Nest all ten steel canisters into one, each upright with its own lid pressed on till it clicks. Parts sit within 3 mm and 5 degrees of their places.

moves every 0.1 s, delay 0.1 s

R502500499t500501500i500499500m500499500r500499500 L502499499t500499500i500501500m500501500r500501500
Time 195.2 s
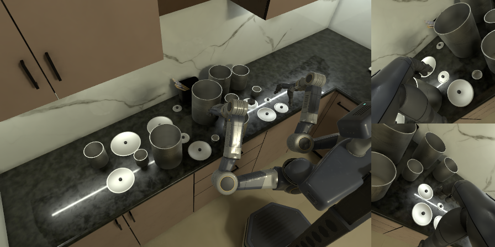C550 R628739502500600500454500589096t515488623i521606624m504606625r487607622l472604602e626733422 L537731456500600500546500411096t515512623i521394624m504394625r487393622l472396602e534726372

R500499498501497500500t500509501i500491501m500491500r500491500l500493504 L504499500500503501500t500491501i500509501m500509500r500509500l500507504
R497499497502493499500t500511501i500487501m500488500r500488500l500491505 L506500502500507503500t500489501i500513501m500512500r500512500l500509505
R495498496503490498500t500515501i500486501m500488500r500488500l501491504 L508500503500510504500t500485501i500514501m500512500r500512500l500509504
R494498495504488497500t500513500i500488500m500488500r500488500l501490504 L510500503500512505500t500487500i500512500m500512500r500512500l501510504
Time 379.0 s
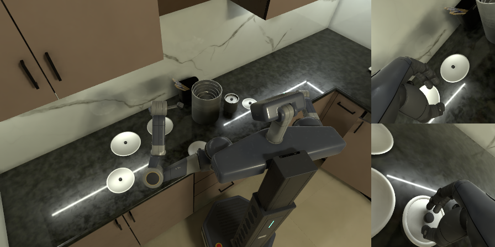C550 R665821566500600500478500598028t515524624i524566626m506568625r490540566l479539560e683780465 L462743469500600500526500403033t515478625i524429625m506429626r490460566l479461559e458745388

R500500499t500504500i500494500m500495500
Rt500504500i500494500m500495500
Rt500505500i500494500m500495500
Rt500505500i500493500m500495500
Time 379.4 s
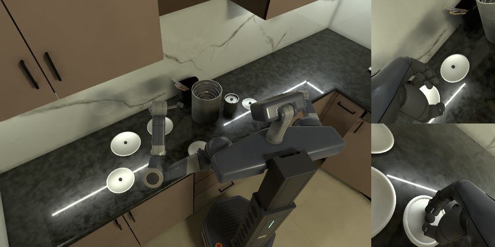C550 R665822566500600500478500598017t515528624i524559626m506562625r490540566l479539560e683781465 L462743469500600500526500403033t515478625i524429625m506429626r490460566l479461559e458745388

Rt500505500i500493500m500495500
Rt500503499i499497499m500498499
Rt501511497i498495497m500495497r500500498l500500498
Rt501518494i498493496m499493496r500500497l500500497
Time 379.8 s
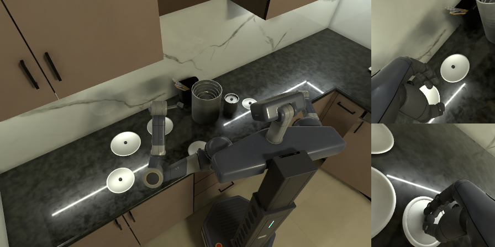C550 R665821566500600500478500598012t515530625i524555626m506559626r490540566l479539560e683781465 L462743469500600500526500403033t515478625i524429625m506429626r490460566l479461559e458745388

Rt502520493i498491496m499492496
Ri498490496m499491496r500500497l501500497
Rr500500497
Rl501501498
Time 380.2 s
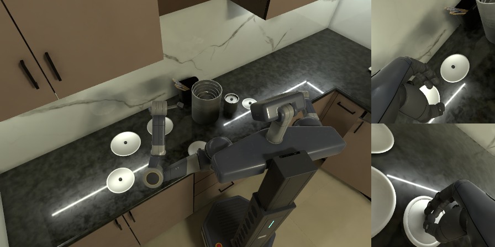C550 R665822566500600500478500598010t515532624i524555626m506559625r490540563l479539556e683781465 L462743469500600500526500403033t515478625i524429625m506429626r490460566l479461559e458745388

Rr500500497l500500498
R500493499
R500482499m500490496r500501497l500500498
R496469500
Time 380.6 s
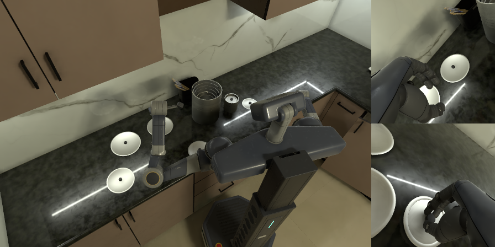C550 R665819566500600500478500598009t516533624i524555625m506559625r490540560l479539554e683780465 L462743469500600500526500403033t515478625i524429625m506429626r490460566l479461559e458745388

R487461500e506484510
R474462500500499500500r500501498l500501499e503484514
R462471500500496500500e498488516
R453480500500494500500e493491519
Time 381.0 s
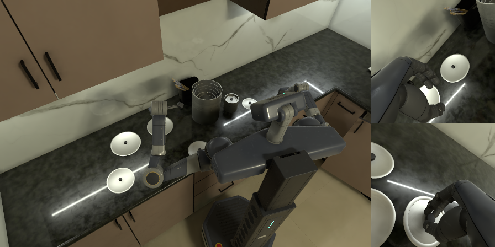C550 R656804566500600500477500597009t516533624i524555625m506559626r490541557l479540552e685775468 L462743469500600500526500403033t515478625i524429625m506429626r490460566l479461559e458745388

R450486500500494500500t501517494r499501499l500501499
R449488501500495500500
R449489501500495500500
R449489501500494500500e483491523
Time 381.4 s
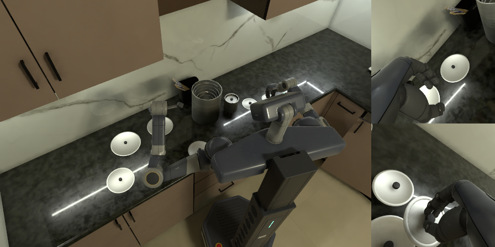C550 R634798567500600500469500595009t515532624i524555625m506559626r490542556l478541551e681772477 L462743469500600500526500403033t515478625i524429625m506429626r490460566l479461559e458745388

R449489501500495500500e482489523
R450489500500495501500e479490523
R450489500500495501500e476491523
R449489501500495500500e474489523
